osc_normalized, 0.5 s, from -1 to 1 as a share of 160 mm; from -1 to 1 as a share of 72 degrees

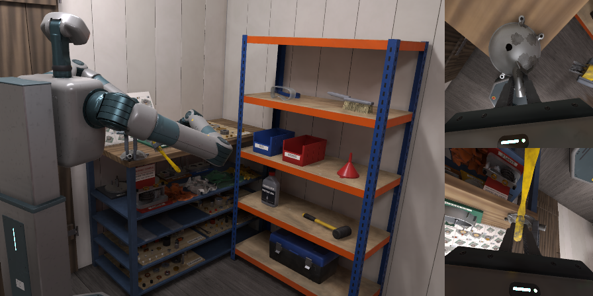R 604 30 945, -8 78 -62, -99 -13 -3, 21. L 513 125 887, -1 0 -100, 56 -83 -1, 26. Base. Camera -822 -1152 1470, 84 47 -28, 50 -86 4

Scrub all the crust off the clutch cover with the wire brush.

[0.019, -0.004, 0.067, -0.066, 0.004, 0.057, 1.00, 0.000, -0.004, -0.001, -0.003, -0.006, 0.002, 0.98, 0.000, 0.000, 0.000]
